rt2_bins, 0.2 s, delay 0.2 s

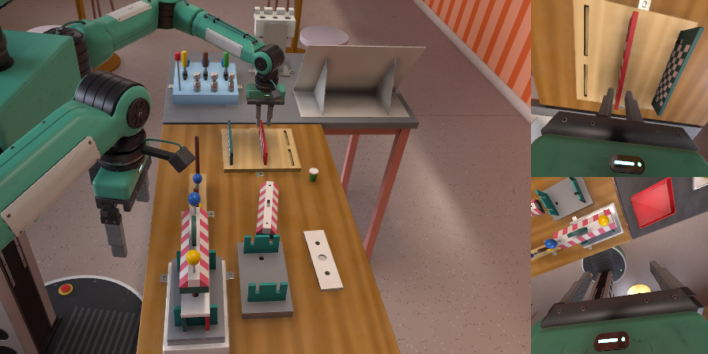R 392 -273 358, 0 0 -100, 0 -100 0, 110. L 554 464 86, 0 -1 -100, -98 -18 1, 21. Base. Camera 604 -783 890, -2 77 -63, 99 8 7

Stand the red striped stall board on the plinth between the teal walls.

0 128 128 128 128 128 128 0 128 127 128 128 128 128 205 128 128 128
